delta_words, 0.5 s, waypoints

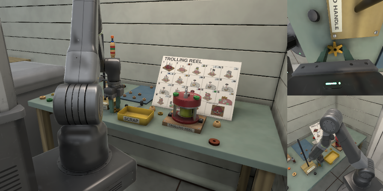R -140 403 936, 0 100 0, 43 0 90, 47. Base. Camera 417, 1 33 94, 100 -2 0

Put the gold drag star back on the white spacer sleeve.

R up 67 ccw 3 close 10 B500500500
